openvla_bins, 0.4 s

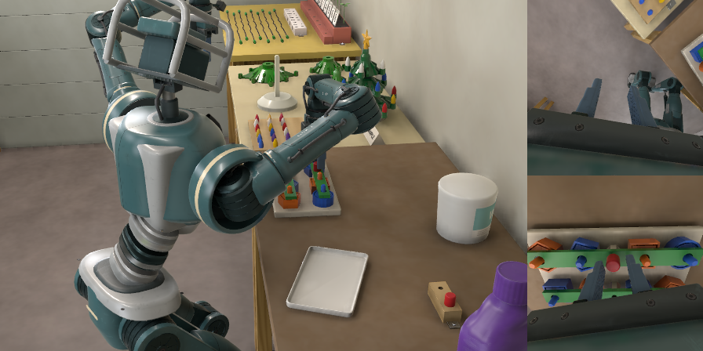R 146 -39 1823, 2 89 45, 26 43 -86, 33. L -179 -352 2009, 1 90 44, 59 36 -73, 40. Base. Camera 862, -1 -89 -45

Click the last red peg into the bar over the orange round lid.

165 130 70 129 146 133 83 128 128 128 128 128 128 93 128 128 128
